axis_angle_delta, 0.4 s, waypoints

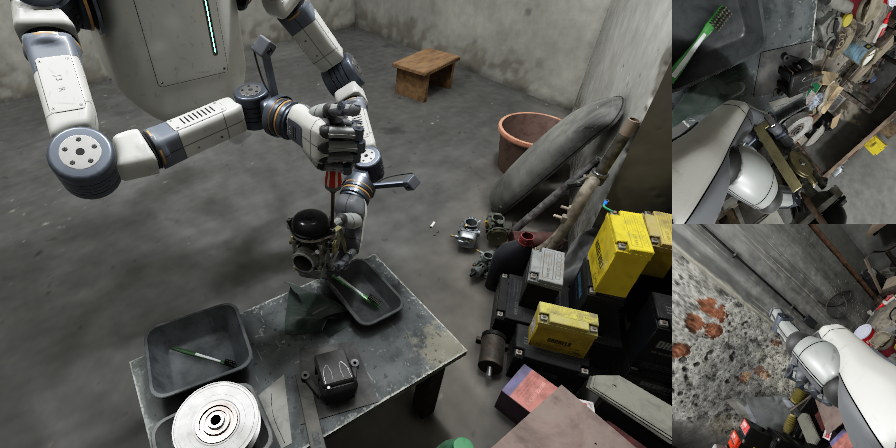R 467 142 620, 56 83 -4, 83 -56 2, 0, tips 66 94 80, 22 42 71, 5 41 71, -11 37 69, -29 45 73. L 438 65 401, 40 -88 25, -28 14 95, 50, tips 12 -13 124, 23 -70 125, 5 -87 125, -17 -84 121, -26 -74 109. Camera 901 -217 916, -64 42 -64, 56 83 -2

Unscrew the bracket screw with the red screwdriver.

right position: -4.9 0.8 0.0; rotation: 0.00 0.01 1.00 37.8; thumb: -0.2 0.1 0.0; index: 0.0 0.1 -0.4; middle: 0.0 0.2 -0.3; ring: 0.0 0.1 -0.3; little: 0.0 0.0 -0.1
left position: -0.6 -0.1 0.4; rotation: -0.01 -0.01 -1.00 18.2; gripper: 3.6; thumb: 0.4 -2.7 -0.5; index: -0.2 1.4 -0.3; middle: 0.0 1.7 -0.3; ring: 0.7 0.8 -0.1; little: -0.8 0.1 0.1
